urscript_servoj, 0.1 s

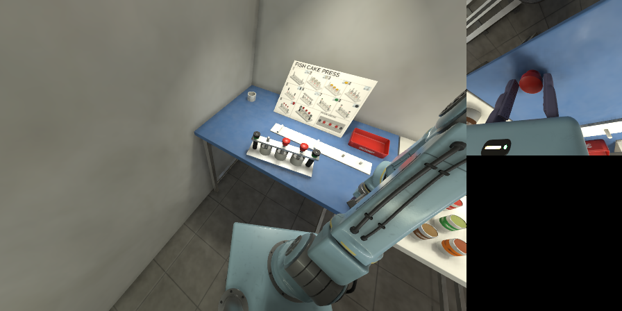R joints 40 29 -7 132 -1 29 -18, 307 -252 22, -7 7 -100, 66 75 0, 44. Torso joints 507. Camera 14 195 637, 61 8 -79, 13 -99 0
servoj([0.6973, 0.5033, -0.1148, 2.3030, -0.0153, 0.5096, -0.3168])
rq_move(101)
set_torso([0.507])

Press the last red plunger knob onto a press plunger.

servoj([0.7050, 0.4998, -0.1081, 2.3089, -0.0070, 0.4960, -0.3197])
rq_move(242)
